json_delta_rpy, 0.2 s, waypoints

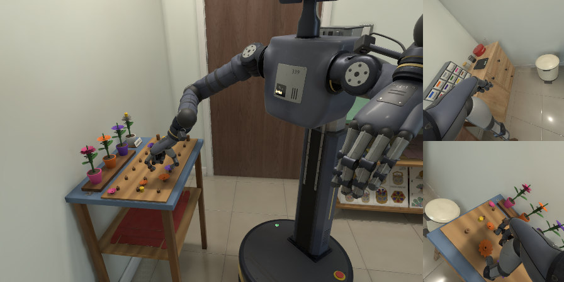R 513 -233 63, 1 0 -100, 89 -45 1, 34, tips 15 13 110, 15 81 111, 6 44 74, -10 40 66, -22 39 60. L 423 441 360, 0 0 -100, -100 0 0, 96, tips 15 12 123, 21 -106 124, 4 -106 125, -13 -107 122, -28 -104 102. Base. Camera 803 624 588, -46 -78 -43, -85 53 -5

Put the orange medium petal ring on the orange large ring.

{"right": {"position": {"x": 0.1, "y": 0.1, "z": -21.1}, "rotation": {"roll": 0.0, "pitch": -0.1, "yaw": 0.0}, "grip": 0.35, "thumb": {"thumb_x": 0.1, "thumb_y": 0.3, "thumb_z": 0.4}, "index": {"index_x": 0.0, "index_y": 0.0, "index_z": 0.1}, "middle": {"middle_x": 0.0, "middle_y": 0.0, "middle_z": -0.3}, "ring": {"ring_x": -0.1, "ring_y": -0.1, "ring_z": -0.1}, "little": {"little_x": 0.4, "little_y": 0.1, "little_z": -0.3}}, "left": {"position": {"x": 0.1, "y": -0.1, "z": 0.0}}, "base": {"forward": 0.0, "left": -0.1, "turn_left": 0.0}}
